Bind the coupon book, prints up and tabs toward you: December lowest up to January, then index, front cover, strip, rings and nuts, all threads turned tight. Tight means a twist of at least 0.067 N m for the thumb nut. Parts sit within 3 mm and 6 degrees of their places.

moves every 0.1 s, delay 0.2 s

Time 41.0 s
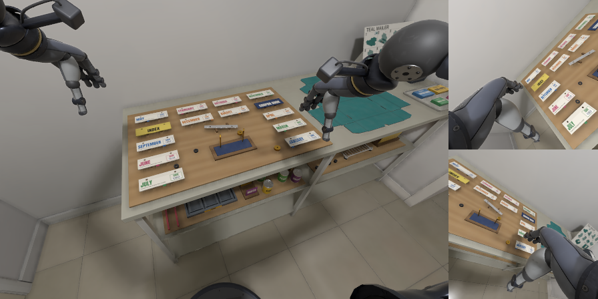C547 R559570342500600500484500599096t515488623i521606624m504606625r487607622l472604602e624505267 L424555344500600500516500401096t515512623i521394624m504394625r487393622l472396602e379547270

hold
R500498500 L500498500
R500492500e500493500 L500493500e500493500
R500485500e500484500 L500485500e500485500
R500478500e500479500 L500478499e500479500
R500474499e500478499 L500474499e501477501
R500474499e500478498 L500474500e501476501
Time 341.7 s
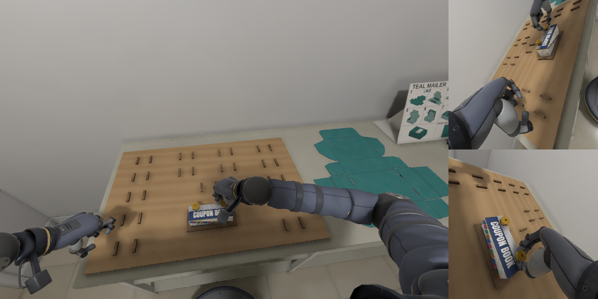C547 R502648324499600500429500571015t507531623i524560625m507562625r490543556l478542551e600601296 L415640289500600500449500414018t517476606i517430608m506456574r490459566l479461560e368551209

Rt500499500i500501500m500501500
Rt501498500i500503500m500502500
Rt502497500i500504500m500503500
R500500500500501500500t503496500i500505500m500505500
Rt507489501i500511501m500510500r500499502l500499501
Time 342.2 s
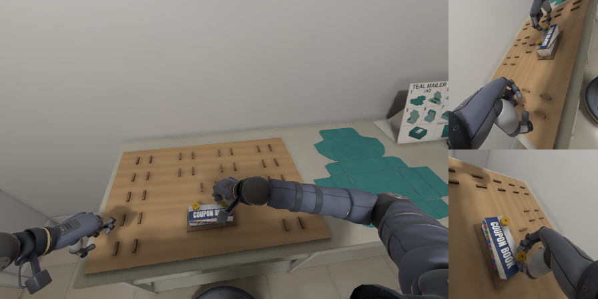C547 R502648324500600500430500571019t505529623i524562625m507564625r490543556l478542551e600601296 L415640289500600500449500414018t517476606i517430608m506456574r490459566l479461560e368551209

Rt508489501r500498506l501498505
Rt506494501r500498505l500498504
R501500500i500503500r500497505l501498504
Rr500498503l501498503
Rt501501500r500499503l501499503
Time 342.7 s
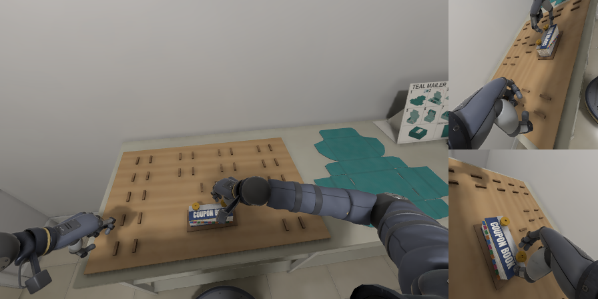C547 R502648324500600500430500571040t514518624i524573626m507574625r490541561l478540555e600601296 L415640289500600500449500414018t517476606i517430608m506456574r490459566l479461560e368551209

Rm499500500
Ri499500500r500500502
Rr500501501l500501501
Rr500501501
Rr500501501l500501501
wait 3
R501500499
hold
hold
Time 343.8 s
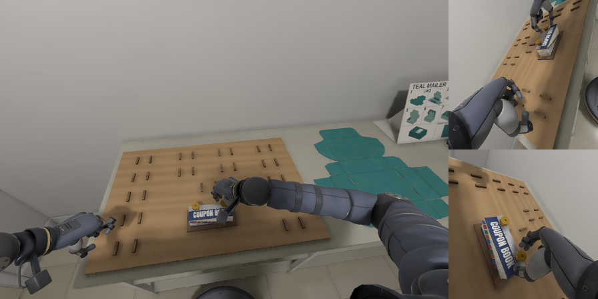C547 R502648324500600500430500572040t515519624i523574625m506574625r490540566l479539559e600601296 L415640289500600500449500414018t517476606i517430608m506456574r490459566l479461560e368551209

R500498500t500499500i500501500m500501500
R500492500t500498500i500503500m500503500
R500483501
R504473501500501500500
R510466503500502500500
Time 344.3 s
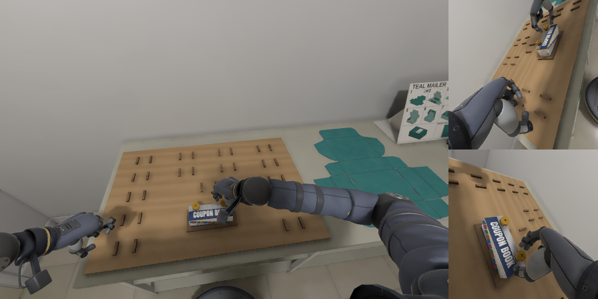C547 R502646324500600500430500572043t515518624i523576625m506576625r490540566l479539559e600600296 L415640289500600500449500414018t517476606i517430608m507456574r490459566l479461560e368551209

R526470508500505500500
R541479514500508500500t500496500i500504500m500504500
R550487517500509500500t500487500i500512500m500512500
R553490517500509500500t500483500i500517500m500517500e538471479
R553491517500510499500m500513500
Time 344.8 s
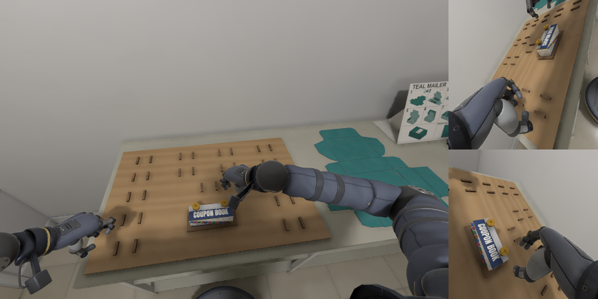C547 R513633328500600500435500576046t515517624i523578625m506578625r490540566l479539559e609593296 L415640289500600500449500414018t517476606i517430608m506456574r490459566l479461560e368551209

R551491517500510499500
R545492515499508500500
R538493513500507500500
R529495510500506500500
R520497506500504500500
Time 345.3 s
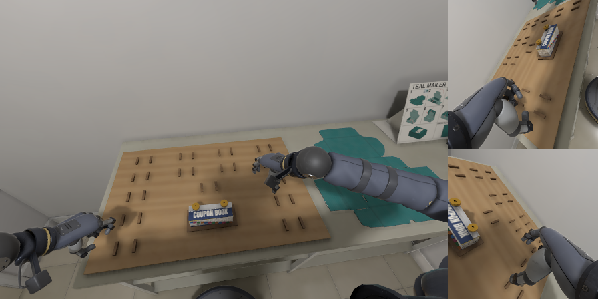C547 R541628338500600500450500587079t514500624i523594625m506594625r490540566l479539559e628576282 L415640289500600500449500414018t517476606i517430608m506456574r490459566l479461560e368551209

R510498503
hold
hold
hold
hold
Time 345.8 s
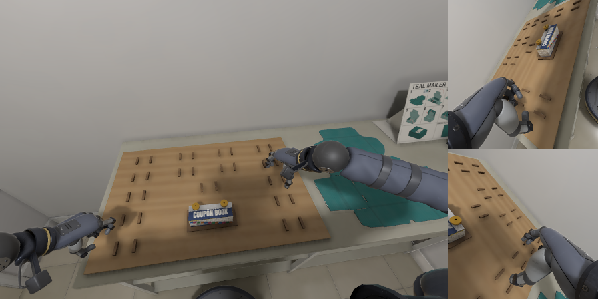C547 R548626340500600500454500589080t514499624i523594625m506594625r490540566l479539559e631573280 L415640289500600500449500414018t517476606i517430608m507456574r490459566l479461560e368551209

hold
hold
R500500500
hold
hold
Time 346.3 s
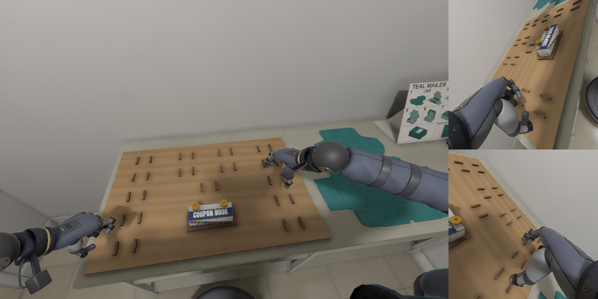C547 R548626340500600500454500589080t514499624i523594625m506594625r490540566l479539559e630573280 L415640289500600500449500414018t517476606i517430608m506456574r490459566l479461560e368551209

hold
hold
hold
hold
hold
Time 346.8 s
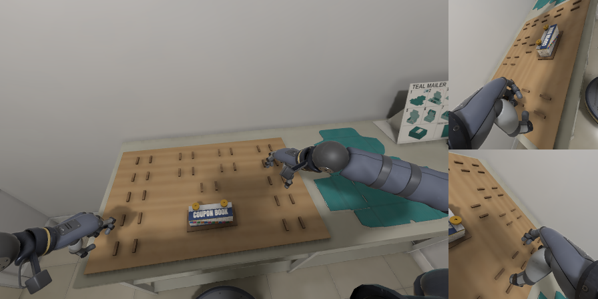C547 R548626340500600500454500589080t514499624i523594625m506594625r490540566l479539559e630573280 L415640289500600500449500414018t517476606i517430608m506456574r490459566l479461560e368551209

done
